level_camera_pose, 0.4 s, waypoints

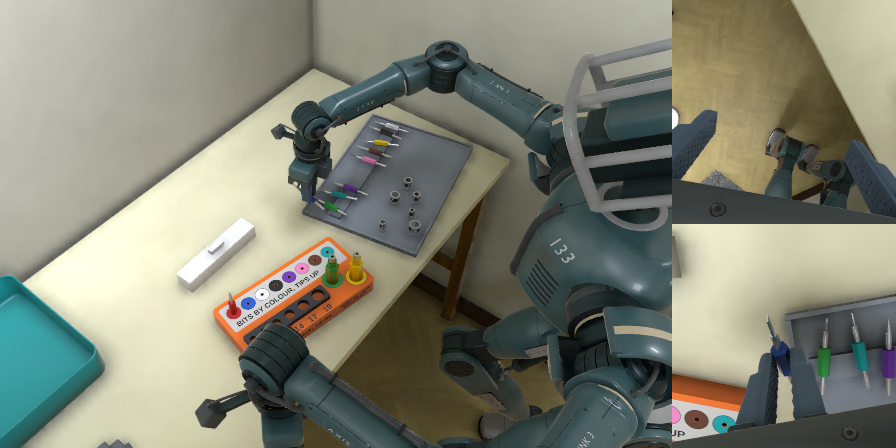R -54 974 935, -4 100 2, 41 0 91, 13. L -63 809 326, 0 100 0, -13 0 99, 110. Base. Camera 1060, 0 76 66, 100 -1 0
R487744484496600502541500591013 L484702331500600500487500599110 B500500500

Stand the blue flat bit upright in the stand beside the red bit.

R470739452455587518537500593001
